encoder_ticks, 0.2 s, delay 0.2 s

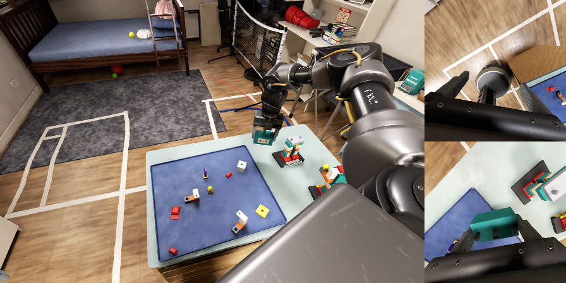R joints 93 58 -125 71 -60 12 -30, 506 -580 171, 0 0 -100, -70 -71 0, 80. L joints 117 48 -126 132 -67 3 -162, 399 320 299, 0 -1 -100, 48 -88 1, 110. Torso joints 802. Base. Camera 117 -45 780, 58 -39 -72, -56 -83 0
3109,2708,630,2855,1366,2180,1708,80,3376,2596,617,3555,1289,2084,203,110,802,0,0,2048

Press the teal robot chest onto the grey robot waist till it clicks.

3168,2810,641,2777,1276,2205,1308,70,3374,2597,621,3555,1286,2084,202,110,802,0,0,2048
